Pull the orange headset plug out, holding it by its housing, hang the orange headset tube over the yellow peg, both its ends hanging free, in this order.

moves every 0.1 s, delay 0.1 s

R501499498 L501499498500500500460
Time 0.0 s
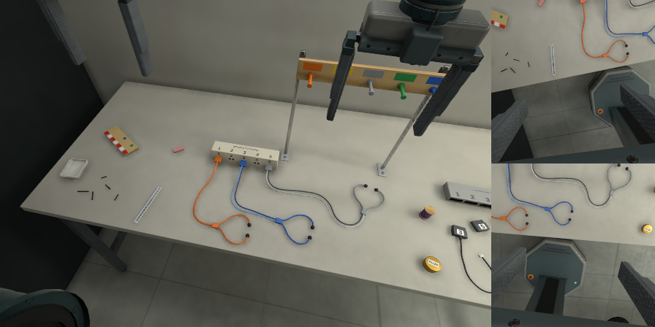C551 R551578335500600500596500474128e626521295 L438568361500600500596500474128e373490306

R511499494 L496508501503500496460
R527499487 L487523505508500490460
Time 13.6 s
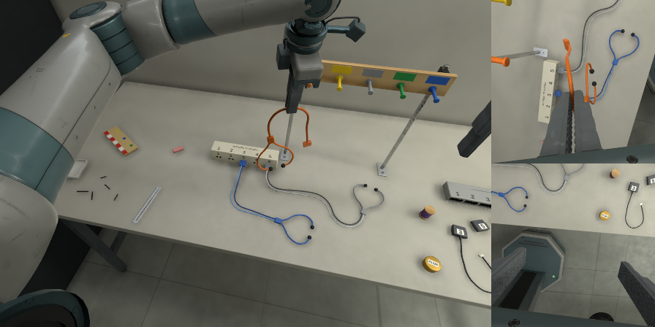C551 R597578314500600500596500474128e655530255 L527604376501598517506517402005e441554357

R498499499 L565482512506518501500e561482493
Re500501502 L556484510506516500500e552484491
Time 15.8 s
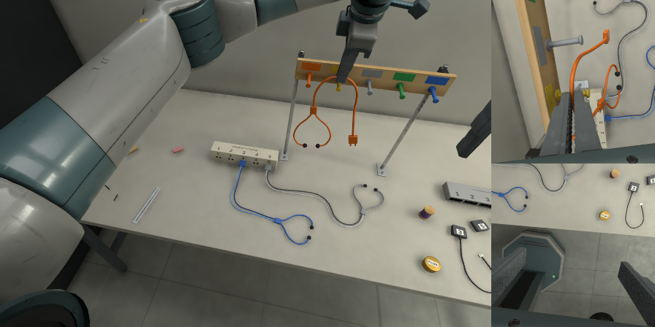C551 R597578314500600500596500474128e655531255 L557599399505597525480525405005e475546351

L498505501
hold
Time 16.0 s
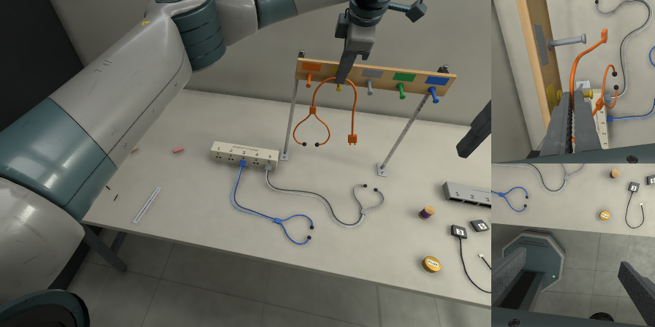C551 R597578314500600500596500474128e655530255 L558600400505597525480526406005e475547351

hold
hold
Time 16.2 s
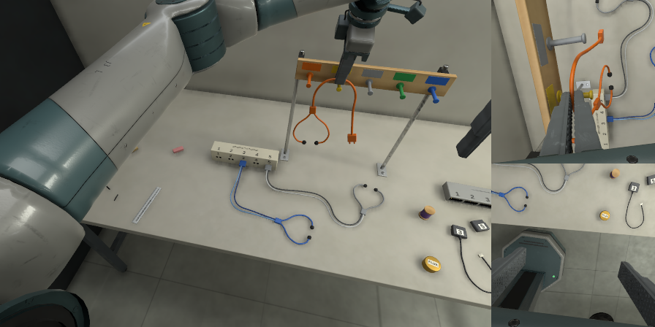C551 R597578314500600500596500474128e655530255 L558601400505597525480526406005e475547351

hold
hold
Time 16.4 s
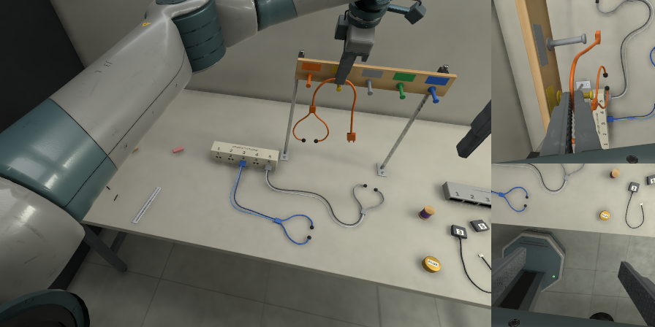C551 R597578314500600500596500474128e655531255 L558601400505597525480526406005e475548351

hold
L498498498
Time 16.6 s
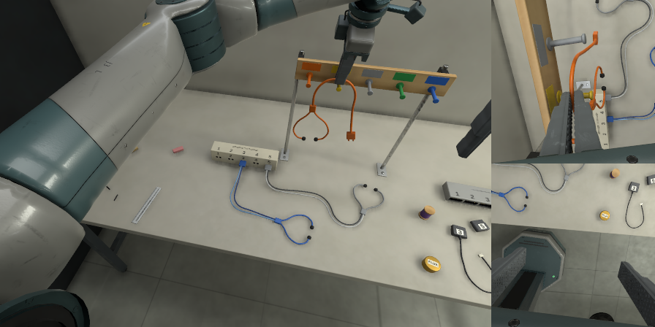C551 R597578314500600500596500474128e655531255 L558601400505597525480526406005e475548351

hold
L497498498
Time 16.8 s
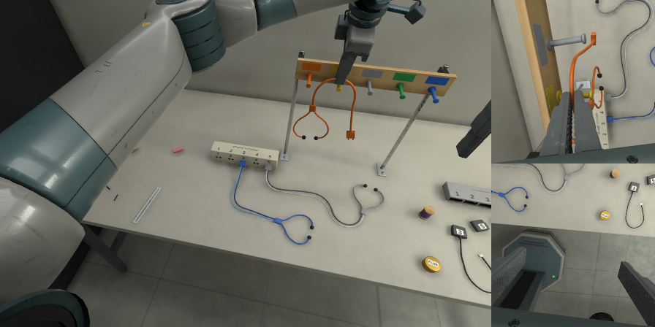C551 R597578314500600500596500474128e655531255 L558601400505597525480526406005e475548351

hold
hold
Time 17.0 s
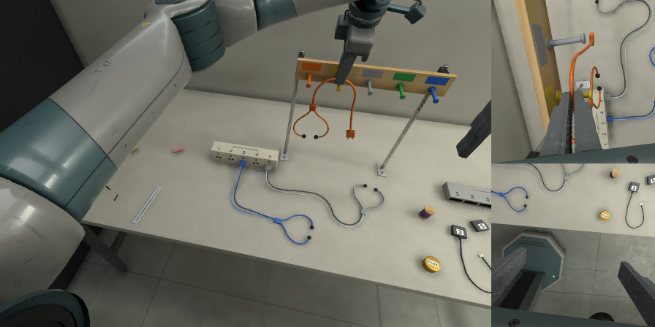C551 R597578314500600500596500474128e655531255 L557601399505597525480526406005e475547351

hold
hold
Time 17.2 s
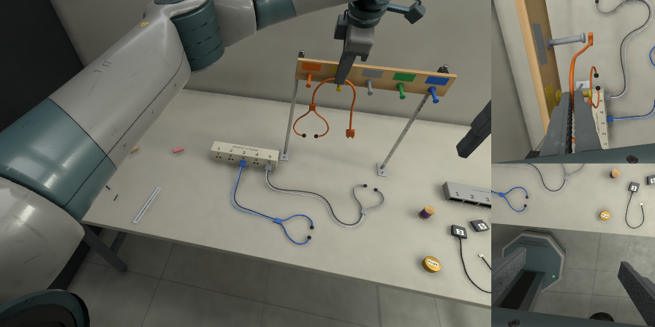C551 R597578314500600500596500474128e655531255 L557601399505597525480526406005e475547351

L499499499500500500513
hold
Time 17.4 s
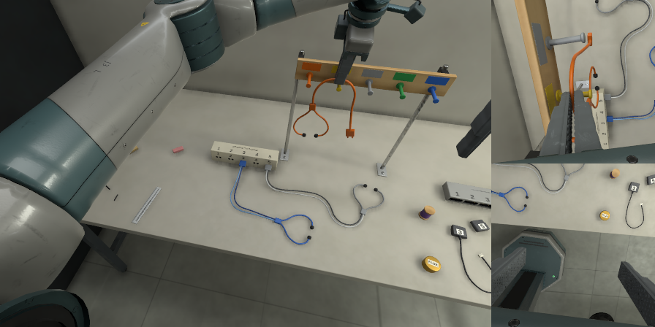C551 R597578314500600500596500474128e655531255 L557601399505597525480526406005e475547351

hold
hold
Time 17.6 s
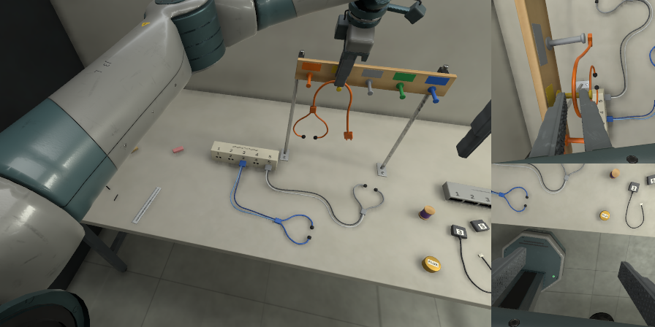C551 R597578314500600500596500474128e655531255 L557601399505597525480526406018e475547351

hold
L498497499
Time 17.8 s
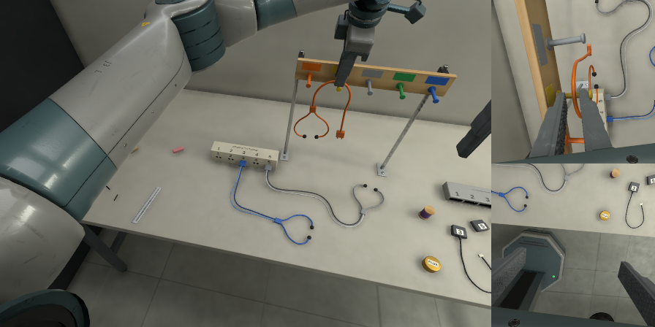C551 R597578314500600500596500474128e655531255 L557601399505597525480526406018e475547351

L498496499
L498495498
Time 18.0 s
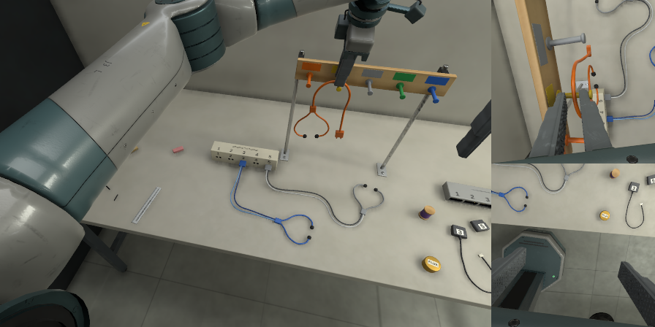C551 R597578314500600500596500474128e655531255 L557601399505597525480526406018e475547351

L498494497
L497486493
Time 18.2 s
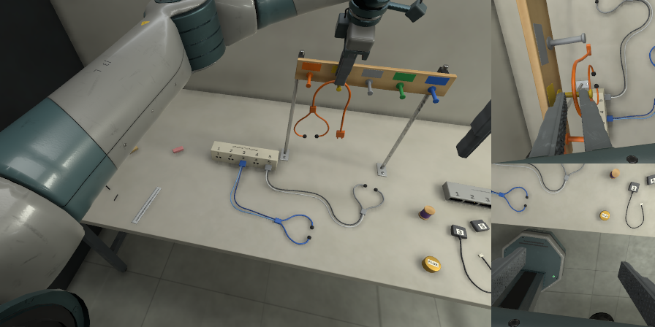C551 R597578314500600500596500474128e655531255 L557600399505597525480526406018e475547351

L495477486
L492473469e489487503
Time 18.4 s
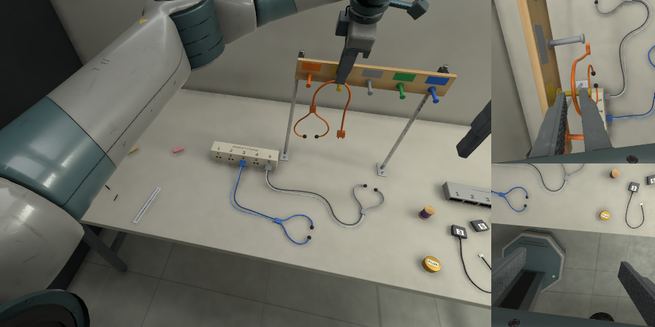C551 R597578314500600500596500474128e655531255 L557598398505597525480526406018e475546351

L489475453e480488504
L486478442e480491505
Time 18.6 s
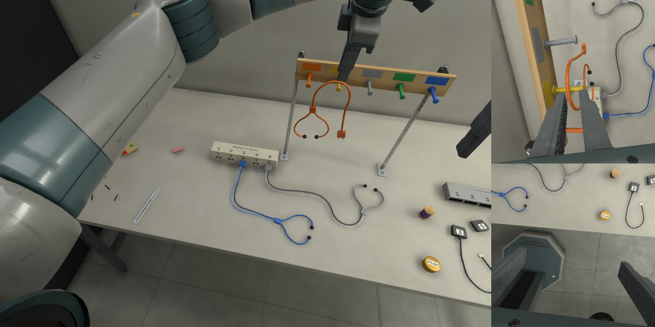C551 R597578314500600500596500474128e655531255 L556593393505597526480526406018e473544352

L485481440e484494504
L487484448e489492502
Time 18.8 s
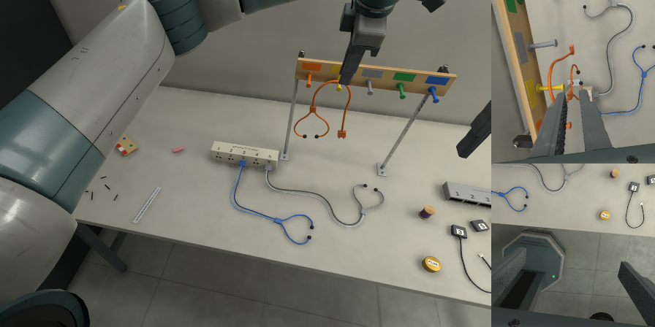C551 R597578314500600500596500474128e655531255 L554589383505596526480527406018e469542353

L490489459e492488500
L493494475
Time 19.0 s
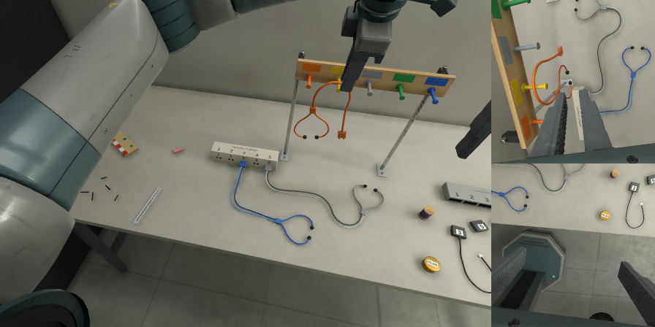C551 R597578314500600500596500474128e655531255 L552587375505596526480527406018e466541354

L496496487
hold
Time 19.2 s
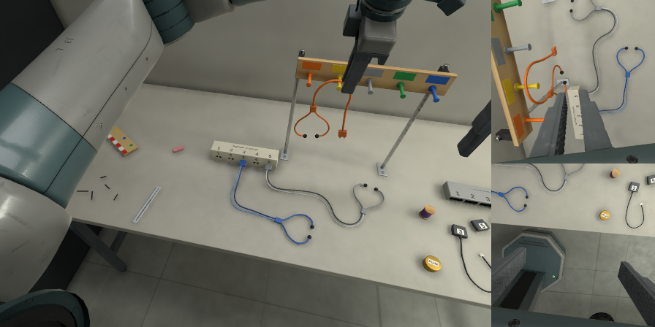C551 R597577314500600500596500474128e655530256 L551585371505596526480527406018e464538354

hold
hold
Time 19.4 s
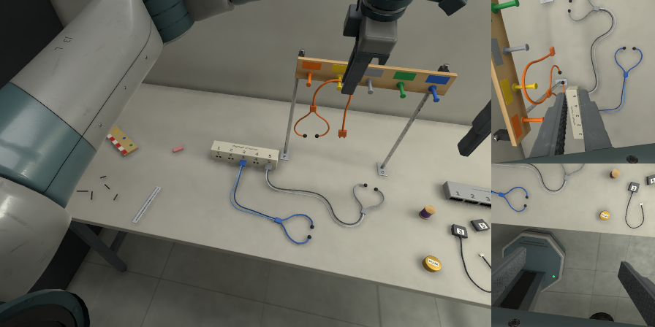C551 R597577314500600500596500474128e655530255 L551585370505597526480526406018e464537354

L498499499500500500540
L499499499500500500540
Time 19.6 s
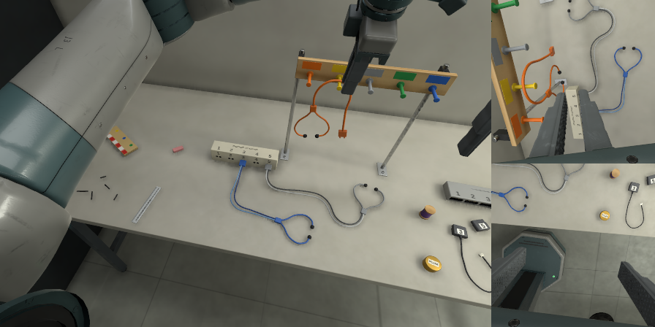C551 R597577314500600500596500474128e655530255 L551585370505597525480526406018e464537354

L499499499500500500540
L499499499500500500540
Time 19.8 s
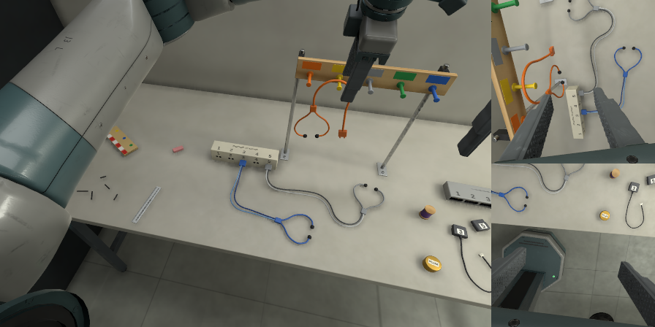C551 R597577314500600500596500474128e655530255 L551585370505597525480526406058e464537354

L498499499500500499540
L498499499500500499532
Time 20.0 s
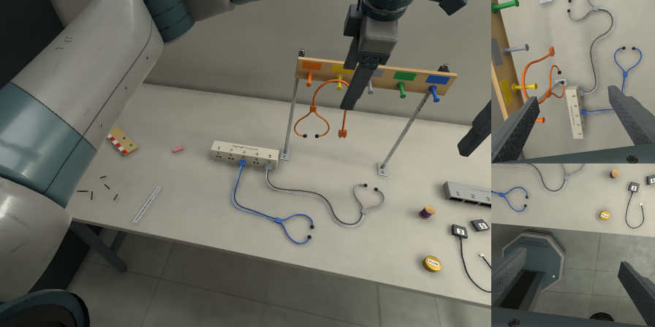C551 R597577314500600500596500474128e655530255 L551585370505597525480526406107e465537354

hold
hold
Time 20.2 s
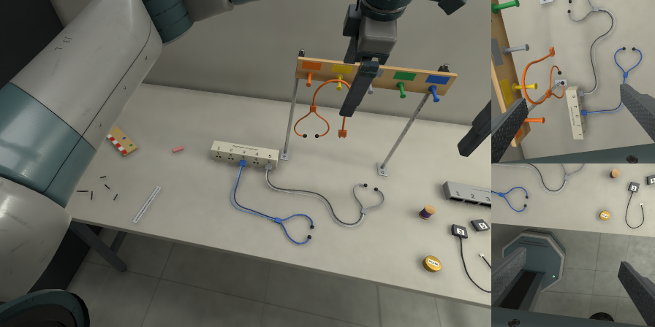C551 R597577314500600500596500474128e655530255 L551585370505597525480526406128e464537354

hold
hold
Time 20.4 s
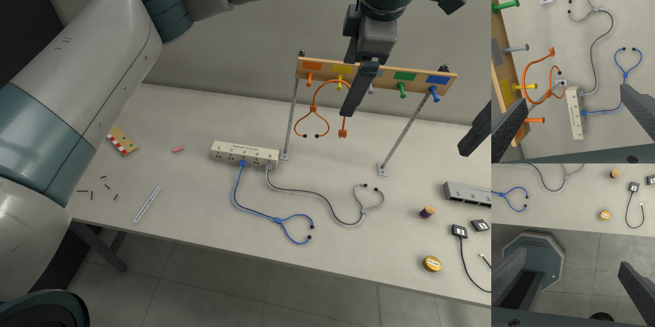C551 R597577314500600500596500474128e655530255 L551585370505597525480526406128e464537354

hold
hold
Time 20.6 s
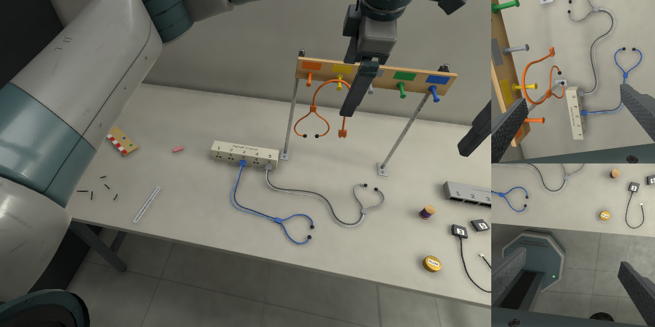C551 R597577314500600500596500474128e655530255 L551585370505597525480526405128e464537354

hold
hold
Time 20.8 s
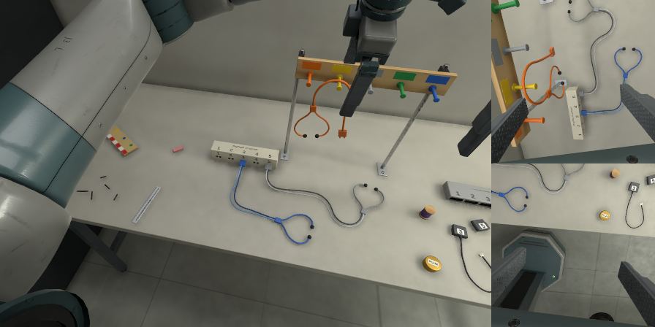C551 R597577314500600500596500474128e655530255 L551585370505597525480526405128e464537354

hold
hold
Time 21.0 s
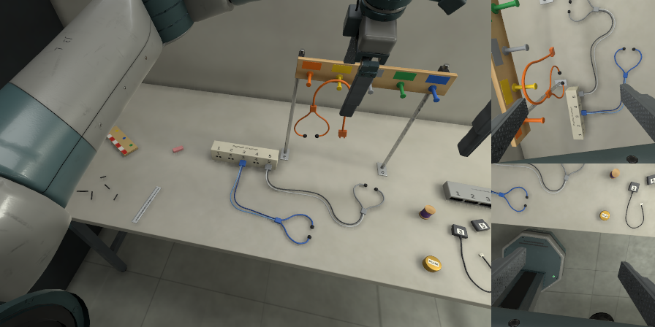C551 R597577314500600500596500474128e655530255 L551585370505597525480526405128e464537354

done
